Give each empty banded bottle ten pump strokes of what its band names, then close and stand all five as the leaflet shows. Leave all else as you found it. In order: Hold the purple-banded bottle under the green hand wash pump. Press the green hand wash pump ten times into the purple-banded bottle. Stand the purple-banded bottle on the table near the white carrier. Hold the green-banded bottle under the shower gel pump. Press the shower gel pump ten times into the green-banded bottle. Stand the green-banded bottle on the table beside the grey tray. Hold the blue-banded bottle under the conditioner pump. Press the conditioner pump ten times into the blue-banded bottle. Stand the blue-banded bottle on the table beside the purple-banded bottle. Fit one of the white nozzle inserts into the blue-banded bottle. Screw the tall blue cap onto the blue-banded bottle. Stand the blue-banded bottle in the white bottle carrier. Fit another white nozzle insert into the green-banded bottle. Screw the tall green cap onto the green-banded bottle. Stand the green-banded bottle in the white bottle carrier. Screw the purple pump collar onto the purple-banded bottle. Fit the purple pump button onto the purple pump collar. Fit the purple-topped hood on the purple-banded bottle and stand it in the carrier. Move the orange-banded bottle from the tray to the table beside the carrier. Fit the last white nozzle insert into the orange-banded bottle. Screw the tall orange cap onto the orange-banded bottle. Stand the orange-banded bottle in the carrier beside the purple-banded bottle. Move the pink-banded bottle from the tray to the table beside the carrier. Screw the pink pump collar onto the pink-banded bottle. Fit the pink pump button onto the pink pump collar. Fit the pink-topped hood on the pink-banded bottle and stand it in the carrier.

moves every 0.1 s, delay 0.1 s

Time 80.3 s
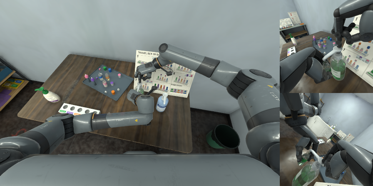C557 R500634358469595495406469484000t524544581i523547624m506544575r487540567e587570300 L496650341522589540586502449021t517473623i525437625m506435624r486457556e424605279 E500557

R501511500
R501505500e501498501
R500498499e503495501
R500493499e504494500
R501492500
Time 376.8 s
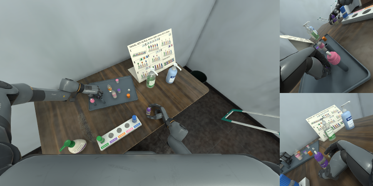C557 R517672322412541524526500596055t517511623i527582625m506582625r487540567e573615211 L422675355509599508404510475003t517462623i524443625m506442624r487460564e393566288 E500557

Lr500500497
Lt501491497i500505498m500505498r500500497
Lr500500497
Lt501491497
Lr500499498
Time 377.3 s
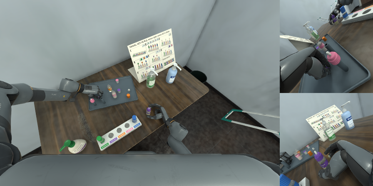C557 R517672322412541524526500596055t517511623i527582625m506582625r487540567e573615211 L422675355509599508404510475003t517462623i524443624m506442624r487460559e393566288 E500557

hold
L500501500
Li500505499r500499499
hold
hold
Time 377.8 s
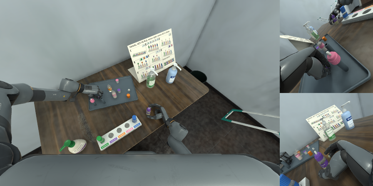C557 R517672322412541524526500596055t517511623i527582625m506582625r487540567e573615211 L422675355509599508404510475003t517462623i524443624m506442624r487458557e393566289 E500557

Lt501489497i499506498m500506498r500499499
Lt502488496i499507497
Lt502487495m500507497
Lt502487496
L499497500
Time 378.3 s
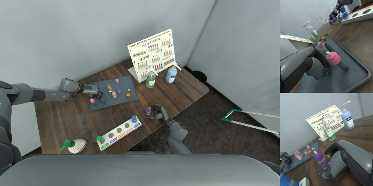C557 R517672322412541524526500596055t517511623i527582625m506582625r487540567e573615211 L422675355509599508404510475003t517462623i524443624m506443625r486457556e393566289 E500557

L500490500
L501480500
L502471499500498500500
L507469497500496500500
L516475494500496500500
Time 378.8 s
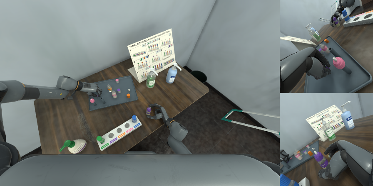C557 R517672321412541524526500596055t517511623i527582625m506582625r487540567e573615211 L422667354508599508404510474003t517462624i524444624m506443624r486457556e390559287 E500557

L529481490500496499500
L543484486500495499500
L552484483499494500500
L556483481499493500500
L557483481500493500500
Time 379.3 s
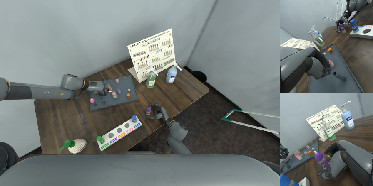C557 R517672322412541524526500596055t517511623i527582625m506582625r487540567e573615211 L441655348508599508407510464003t517462624i524444624m506443624r486457556e385549282 E500557

L557484481501494500500
L558486480500494500500
L558488480500493500500
L558490481500493499500
L559492480500494499500
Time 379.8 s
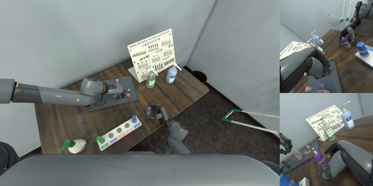C557 R517672322412541524526500596055t517511623i527582625m506582625r487540567e573615211 L473647337506599509413510452003t517462624i524444624m506443624r486457556e386550284 E500557

L558493480501494500500
L559494480501493500500
L554495482500494500500
L543496486500495500500
L530502490501496500500
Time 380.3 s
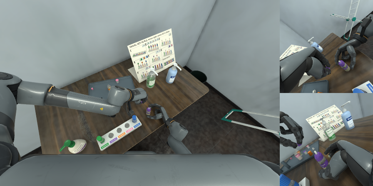C557 R517672322412541524526500596055t517511623i527582625m506582625r487540567e573615211 L504643326505599510419510442003t517462624i524444624m506443624r486457556e399565294 E500557

L517512494501497500500e516517504
L507517497500497500500e510515500
L502518499e505514497
L500515499500499499500e502511496
L500507499
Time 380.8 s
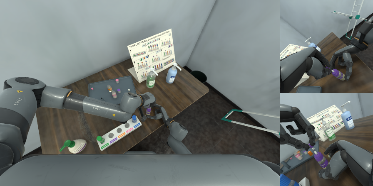C557 R517672322412541524526500596055t517511623i527582625m506582625r487540567e573615211 L514650323504599510423510437003t517462624i524444624m506443624r486457556e408574296 E500557

hold
L500500500
hold
hold
hold
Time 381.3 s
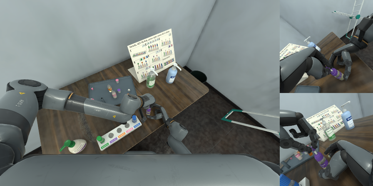C557 R517672322412541524526500596055t517511623i527582625m506582625r487540567e573615211 L514651323505599510423510437003t517462624i524444624m506443624r486457556e408575296 E500557

hold
L500501497500500502500
L501503496500500503500
L501505497
L501507499
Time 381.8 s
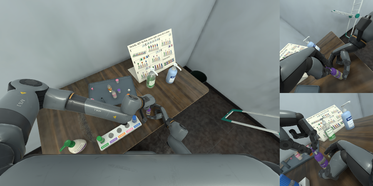C557 R517672322412541524526500596055t517511623i527582625m506582625r487540567e573615211 L514652322503599510423509437003t517462624i524444624m506443624r486457556e409576296 E500557

L500507499
Lt501487496i500506499
hold
hold
Rt500502500i500499500m500499500 L500504500
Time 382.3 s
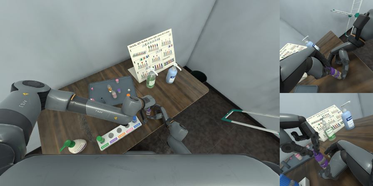C557 R517672322412541524526500596055t517511623i527582625m506582625r487540567e573615211 L514654321502599510423509437002t517462624i524443625m506443624r486457556e409577296 E500557

L500507501
Rt500514499i500494499m500494499r500500499 L499507501
Rt500502500i500498500m500498500r500500501
Rt500510499i500495499m500494499r500500499 L498503500
Rt500496500i500499500m500500501r500500501 L499500500
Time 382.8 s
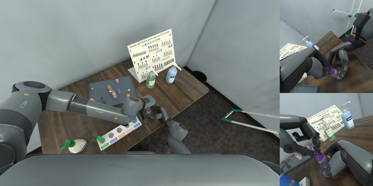C557 R517672322412541524526500596043t517519623i526578624m506578624r487540566e573615212 L514655322503599511423509437002t517462624i524444625m506443624r486457556e409578296 E500557

Ri500500501 L499498501
Rt500495501i500501501 L499496501
L500496500
hold
hold
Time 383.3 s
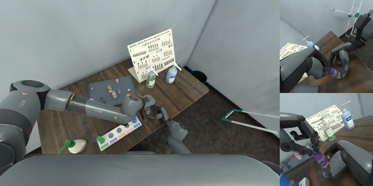C557 R517672322412541524526500596046t517515624i526578625m506578625r487540567e573615211 L514653321502599510423508437002t517462624i524444625m506443625r486457556e409577296 E500557

hold
hold
R497500501t500501500i500498500m500499500 L500502500
R495500501t501511499i499494499m500494499r500500498 L500504500t501490497i500505498m500505498
R496500501t500503500i500497500m500497500r500500499 Lt500497499i500502499m500502499
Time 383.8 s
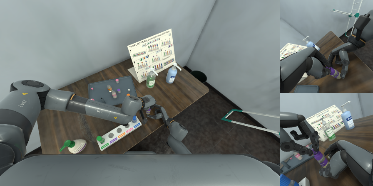C557 R516672322412541524526500596046t517515624i526577625m506578625r487540567e573615211 L514653321502599510423508437002t517462624i524444625m506443625r486457556e409577296 E500557

Rt500504500i499494500m500495500 Lt500501500i500499500m500499500
Rt499503500i500495500m500495500r500500501 Lt500501500i500499500m500499500
Ri499494500m500495500 Lt500501500i500498500m500498500
Rt500504500i499494500m500495500 Lt500502500i500497500m500498500
Rt500504500i499494500m500495500 Lt500506500i501493500m500494500r500501502
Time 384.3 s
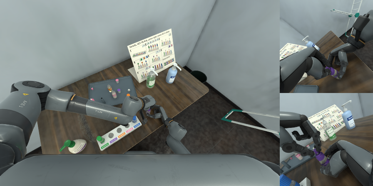C557 R515672322412541524526500596030t517523623i525569625m506570625r487540567e572616212 L514654321502599510423509437006t516464624i524442625m506441625r486457556e409577296 E500557

Rt500499500i499494500m500495500 Lt500508500i501491500m500490500r500501505
Rt501510498i499494498m500495498r500500499 Li501494500m500494500r500501506
Rt503530490i499486494m500488494r500500497 Li500498500m500499500r500501505
Rt506546479i498479491m500481491 Lr500501505
Rt507548475i498476489m500479489r500500497 Lr500501504
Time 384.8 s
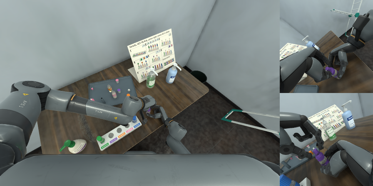C557 R515672322412541524526500596023t516525623i525564625m506565624r487540566e572616212 L514654321502599510423508437023t516472624i525433625m506433625r487459562e409577296 E500557

Rt505537484i498481493m500484492 L500499500t501501500i500499500m500499500r500501503
Rt502512497i499493498m500494498r500500501 L500493500t501506500i501494500m500494500
Rt500498500i500501500m500501500 L500487500
Rt500498500i500501500m500501500 L499483501499497500500e498488505
Rt500498500i500502500m500502500 L496484503499494500500
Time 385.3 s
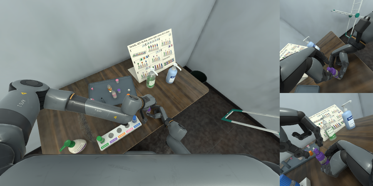C557 R515672322412541524526500596025t516525623i525565625m506566624r487540564e572616212 L514651321503599510423509437031t517477624i526429625m506429625r487460566e408576296 E500557

Rt500498500i500502500m500502500 L490492508499491500500
Rt500495500i501507500m500506500 L481502515499489500500
Rt501490500i501512500m500511500r500500501 L470508525498484500500
Rt501490500i501513500m500512500r500500502 L460512532498480500500e485501488
L456513535498478499500e486501488
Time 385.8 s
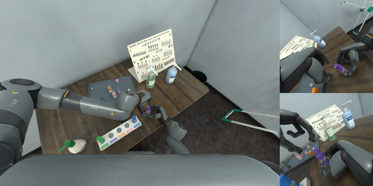C557 R515672322412541524526500596039t516518623i526573625m506574624r487540565e572616212 L505649329501600508437507422034t517478624i526428625m506428625r487460566e404574295 E500557

L454514537498477499500e488501489
L455514537498477500500e491501492
L455513537498477500500e494502494
L454513538499476500500e497503496
L455513537499477500500e500503498
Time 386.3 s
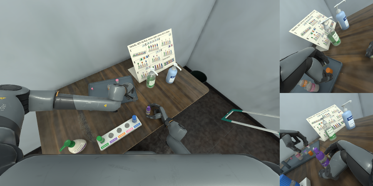C557 R515672322412541524526500596054t517512623i527582625m506582624r487540566e572616212 L480656349500600503476503403034t517478624i526428625m506428625r487460566e398574289 E500557

L458513533498479499500e502503500
L463511530499481499500
L474507521499486500500
L485504512499492501500
L494501506500496501500
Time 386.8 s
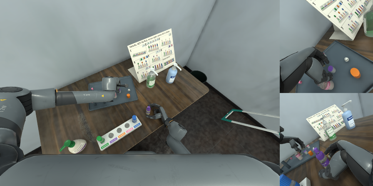C557 R515672322412541524526500596054t517512623i527582625m506582624r487540566e572616212 L459663366501600500513500401034t517478624i526428625m506428625r487460566e399576289 E500557

L498500502501499500500
hold
hold
hold
hold
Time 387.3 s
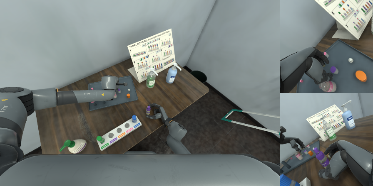C557 R515672322412541524526500596054t517512623i527582625m506582624r487540566e572616212 L458663368500600500517500401034t517478624i526428625m506428625r487460566e399576289 E500557

hold
L505503501
L509507502
L508513502
L504516501
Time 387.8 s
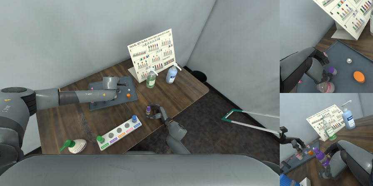C557 R515672322412541524526500596054t517512623i527582625m506582624r487540566e572616212 L460664368500600500517500401034t517478624i526428625m506428625r487460566e401578290 E500557

L502515500
L500511499
L500506499
L500502500
hold
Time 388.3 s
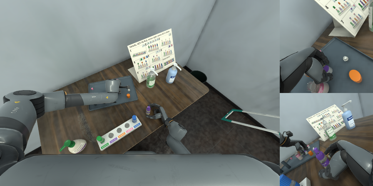C557 R515672322412541524526500596054t517512623i527582625m506582624r487540566e572616212 L461671368500600500517500401034t517478624i526428625m506428625r487460566e404582290 E500557

Lt500494500i500504500m500503500
Lt500492500i499507500m500505500
Lt500492500m500505500
Lt500494500i499507500m500505500
Lt500494500i499507500m500505500
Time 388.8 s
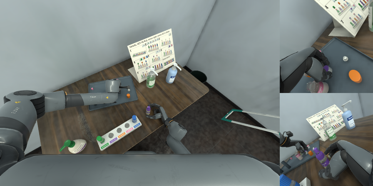C557 R515672322412541524526500596054t517512623i527582625m506582624r487540566e572616212 L461671368500600500517500401022t517472624i525434625m506432625r487460566e404582290 E500557

Lt500497500i499507500m500503500
Lt500500499i499507499m500500499
Lt500489497i500505498m500505498
Lt502480494i499507497m500508497r500500497
Lt502479493m500508497
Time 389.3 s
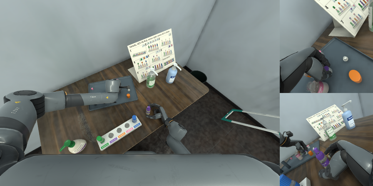C557 R515672322412541524526500596054t517512623i527582625m506582624r487540566e572616212 L461671368500600500517500401016t517470624i525441625m506435624r487460566e404582290 E500557

Lt502481494i499508497m500509497r500500497
Lt502483494r500500497
Lr500500497
Lm500510496r500500497
hold
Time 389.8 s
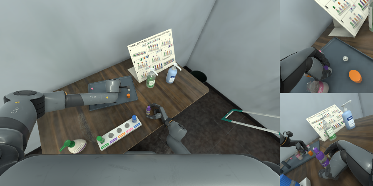C557 R515672322412541524526500596054t517512623i527582625m506582624r487540566e572616212 L461671368500600500517500401013t517467624i525440625m506434625r487460561e404582290 E500557

L500498500r500499497
L500492500500501500500e497492503
L501485500500502500500
L503483497500505500500r500499499
L509484492500510500500
